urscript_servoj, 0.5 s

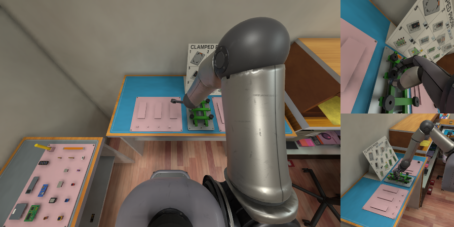R joints 137 -8 9 117 72 24 -37, 487 -122 57, -4 -2 -100, 89 -46 -3, 18, tips 12 23 104, 20 55 105, 5 53 105, -8 37 47. Torso joints 830. Base. Head 0 59. Camera 118 1 603, 52 0 -86, 0 -100 0
servoj([2.3934, -0.1476, 0.1574, 2.0352, 1.2529, 0.4232, -0.6423])
rq_move(197)
set_thumb([0.012, 0.023, 0.104])
set_index([0.020, 0.055, 0.105])
set_middle([0.005, 0.053, 0.105])
set_ring([-0.008, 0.037, 0.047])
set_torso([0.830])
set_base([0.000, 0.000, 0.0000])
set_head([0.0017, 1.0292])

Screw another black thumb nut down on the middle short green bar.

servoj([2.3710, 0.2881, 0.1989, 2.1070, 0.4057, 0.3868, -0.7594])
rq_move(160)
set_thumb([0.010, 0.017, 0.105])
set_index([0.020, 0.060, 0.105])
set_middle([0.005, 0.060, 0.105])
set_ring([-0.008, 0.036, 0.051])
set_base([0.000, 0.000, -0.0002])
